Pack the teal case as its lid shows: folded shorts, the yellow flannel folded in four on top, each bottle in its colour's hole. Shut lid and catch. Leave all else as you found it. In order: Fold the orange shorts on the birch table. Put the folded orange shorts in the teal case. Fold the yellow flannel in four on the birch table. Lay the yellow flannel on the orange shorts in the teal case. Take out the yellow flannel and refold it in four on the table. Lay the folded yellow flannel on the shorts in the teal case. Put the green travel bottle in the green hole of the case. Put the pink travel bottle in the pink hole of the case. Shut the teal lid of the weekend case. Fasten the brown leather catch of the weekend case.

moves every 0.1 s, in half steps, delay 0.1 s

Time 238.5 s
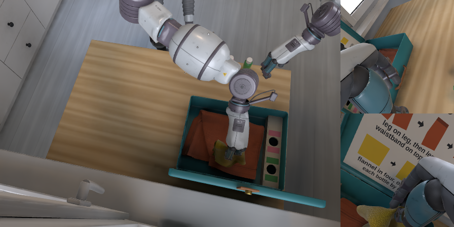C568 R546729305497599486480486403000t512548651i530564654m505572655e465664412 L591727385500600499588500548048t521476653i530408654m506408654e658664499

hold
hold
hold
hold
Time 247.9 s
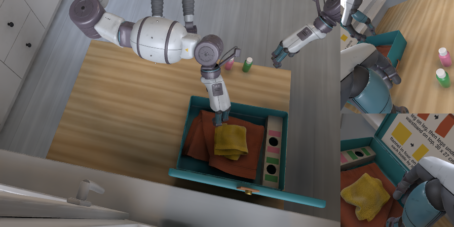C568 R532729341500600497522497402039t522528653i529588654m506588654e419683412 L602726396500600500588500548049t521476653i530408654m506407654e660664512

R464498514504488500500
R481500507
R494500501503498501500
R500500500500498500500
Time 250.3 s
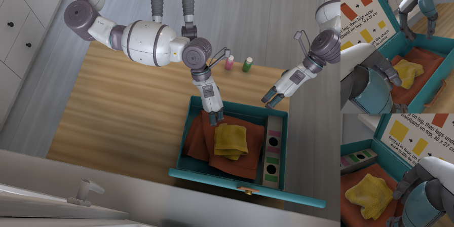C568 R532733342514599500517497402037t521529653i530587654m506587654e413690414 L584727355483598505564507576039t521472653i530412655m506412654e649665475

R516518496498508492500 L465524448501484506500i500501500m500501500
R518518495498510492500t500502500i499499500m500499500 L464526451501484506500
R520518494498510492500t500500501i499500500m500500501 L465530453500484509500e477508464
R522526495500510491500t500501500i500499500m500499500 L466536459500484509500
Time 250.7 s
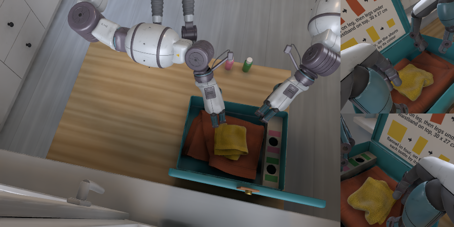C568 R535735341520598497510495401037t521530653i530587654m506587654e416693415 L576732343477597504554509584038t521471653i530413655m506413655e643666466

R522534495498510492500t500499500m500501500e517524503 L470542464499484507500
R522540495498510492500e518524504 L472552472496488506500
R520544494496508493500m500501500e516528505 L477556481496490506500
R518540495497506495500e514526506 L485550488498494505500
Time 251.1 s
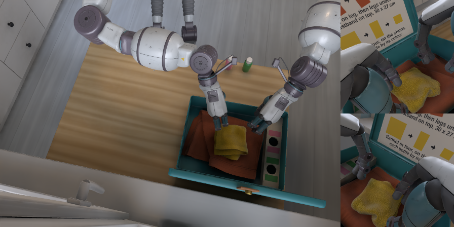C568 R540742339525597495503494400037t521530653i530586654m506587654e419698415 L569740335472596502545511589038t521471653i530413655m506413655e639669460

R513532498498504496500m500499500 L489536492497496504500
R506514499499504498500 L494518496
hold
hold
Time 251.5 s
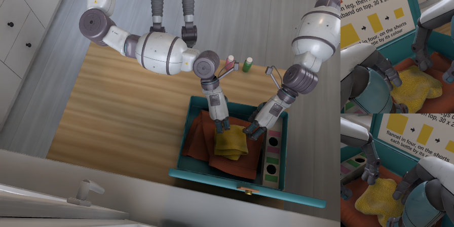C568 R543748339527596493499493400037t521529653i530586654m506587654e422702416 L567748333469595500541514590038t521471653i530413655m506413655e637673458

L501500502
hold
hold
R501510497m500501500 L498508501
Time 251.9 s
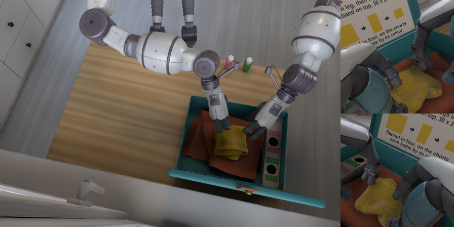C568 R543748339527596493498493400037t521529653i530586654m506586654e422702416 L567748333469595500541514590038t521471653i530413655m506413655e638673458

R501518497t500499500i500501500 L496518500
R501532497 L496530500
R501538497t500498500i500502500m500502500 L496536500
R501544497m500501500 L494540501
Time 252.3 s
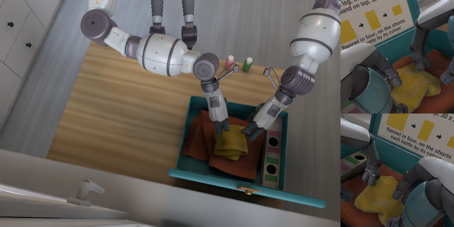C568 R543753338527596493498493400038t521529653i530587654m506587654e423704417 L566752333469595500541514590038t521471653i530413655m506413655e637675458

R503542496i500502500m500502500e503516505 L491540500e491508491
R501542497m500501500e503514505 L492542502e491508491
R501540497t500499500e504516507 L494538501499498498500e492512493
R501534497499500498500e504516507 L495532503e494514496
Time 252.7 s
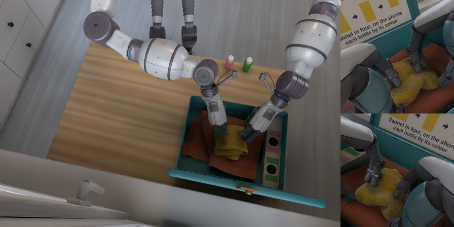C568 R543760338527596493499493400041t521528653i530589654m506589655e424708418 L564759333469595500541514590038t521471653i530413655m506413655e636677456

R501526497 L496522500e495510496
R501514497 L498512501
R500508500
Ri499501501m500501500 L500502500
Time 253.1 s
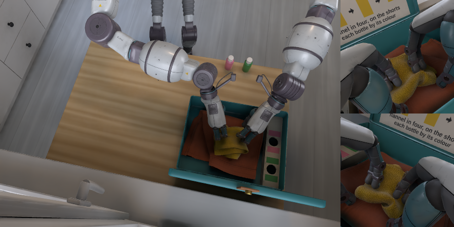C568 R544765337528596493499493400042t521527653i530589654m506589654e424710419 L564764334470595499541514590037t521471653i530413655m506413654e635680455

hold
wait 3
Rt500501500i500497500m500499500 Lt500499500i500503500m500501500
Rt500504500i500494499m500496500 Lt500495500i500506500m500505500
Ri500494499m500495500 Li500506500
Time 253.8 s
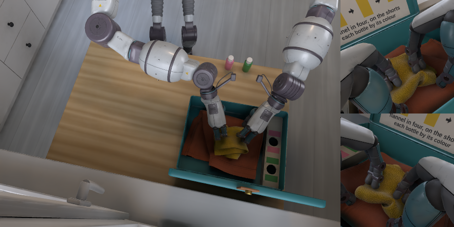C568 R544765337528596492498493400041t521527653i529588655m506589654e424710419 L564764334470595499541514590036t521471653i530414655m506413654e635679456

Rt500504500i500494499 Lt500495500i500507500m500505500
Rt500503500i500496500m500495500 Lt500496500i500507500m500505500
Rt500503500i500496500m500495500 Lt500496500i500507500m500505500
Rt500503500i500496500 Lt500496500i500508500m500506500
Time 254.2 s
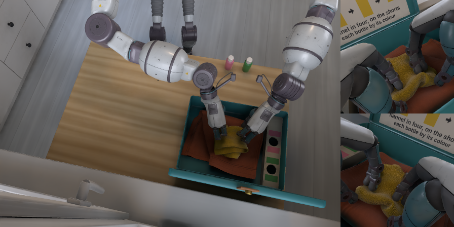C568 R543765337528596492498493400031t521532653i529583654m506584654e424710419 L564764334470595499541514590025t522465653i530422655m506418655e635680456

Rt500503500i500495500m500495500 Lt500495500i500508499m500506499
Rt500503500m500495500 Lt499495500i500509499m500506499
Rt500504500i500495500m500495500 Lt499495500i500508499m500506499
Ri500495500m500495500 Lt499494500i500507500m500505500
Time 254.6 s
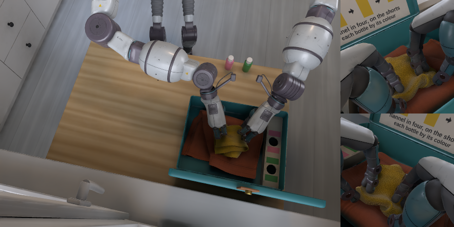C568 R543765337528596492498493400023t522535653i530579655m506579655e424710419 L564764334470595499541514590014t522461654i530430655m506424655e635680456

Rt500504500i500495500m500495500 Lt500493499i500507499m500505500
Rt500504500i500495500m500495500 Lt500492499i500508498m500506499
Rt500504500i500494500m500494500 Lt500496499i500505498m500506499
Rt500504500i500494499m500494499 Lm500506499
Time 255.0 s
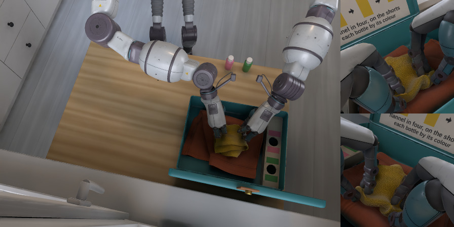C568 R543765337528596492499493400014t522539653i530574655m506574655e424710419 L564764334470595499541514590009t522460654i530433656m506428655e635679456

Rt500504500i500493499m500494499 Li500504499m500506500
Rt500504500i500493499m500494499 Li500503499m500507499
Rt500505500m500495500 Lt500490497i499506498m500503498
Rt499506500i500494500m500494500 Lt501476492i499515494m500507495
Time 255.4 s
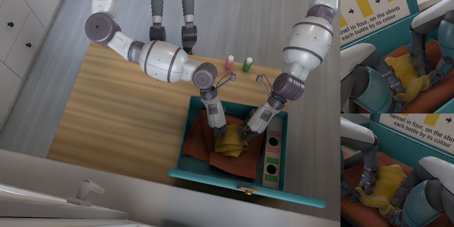C568 R543765337528596493499493400007t522542654i530569655m506569655e424710419 L564764334470595499541514590008t522461654i530434656m506431656e635679456

Rt499507499i500493499m500494499 Lt503464486i498523490m501511494
Rt499508499i500498499m500493499 Lt504461484i499526488m501513494
Rt500509497i500492497m500496498
Rt502523492i499484494m501493496 Li496525488
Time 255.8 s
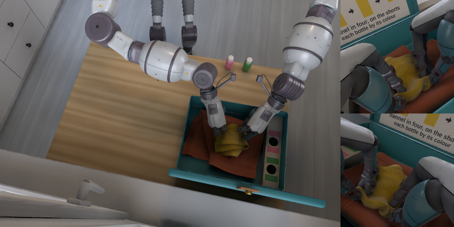C568 R543765337528596493498493400002t522543654i530567656m506564656e424710419 L564764334470595499541514590003t522457654i531435655m506433654e635680456

Rt503534486i498475490m501489494
Rt504538483i498472488m501487493 Lt505462484i499526488
hold
Rt504538483
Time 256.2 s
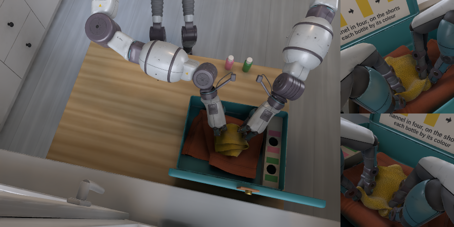C568 R543765337528596493498493400000t522545654i531564656m505563654e424710419 L564764334470595499541514590003t522457654i531434656m506433654e635679456

Li498527488
Rt505539483
hold
Ri498473487 Lm501512494
R500502500m502488494
R500498500 L501498497t505461483
R499492498 L501492497
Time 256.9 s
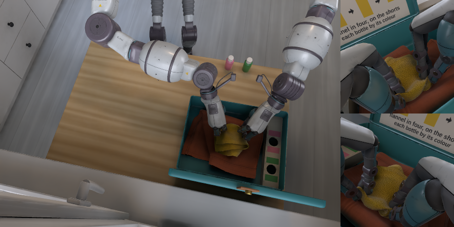C568 R544765337528596493499493400000t522545654i531564655m505563654e424710419 L564764334469595499541514590003t521457654i529435656m506433654e635680456

R497484499501498502500 L502484495
R497476499 L502478495i499527487
R496472497 L501472493
R496470497 L501472493500502500500
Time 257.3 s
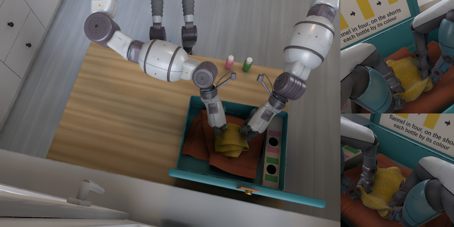C568 R543763337527596493499493400000t522545654i531564655m507563655e424709419 L564762333469595499541514590002t521457654i529434656m506434654e635678456

R496474497 L500476496
R499482498501500502500 L501484497
R499492498i497474488 L501490497
hold
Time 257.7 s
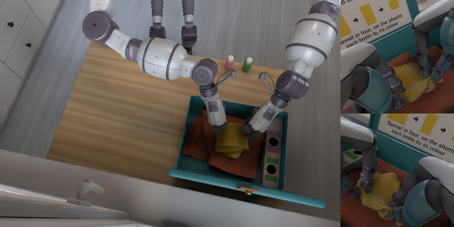C568 R542758337527596493499493400000t522545654i531564655m507563655e423707418 L564757332469595499542514590002t522457654i531435656m506434654e635677456

hold
hold
R498492496e498490496 L498492496
R498482492e497484495 L498482492
R497470486e499480494 L497470486
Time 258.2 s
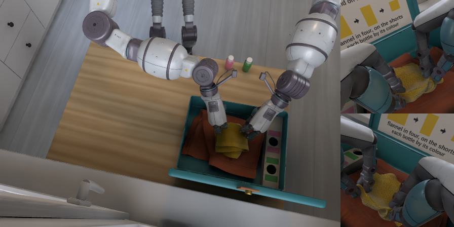C568 R542757336527596494499494400000t522545654i530564655m507563654e423706417 L564756332469595499542514590002t522457654i531435656m506434654e635677455

R494462480499500498500e501480493 L497462481
R494458476e501476493 L494458476
R494460476e503476492 L494458476
R495460478e504478491 L494462476502498499500
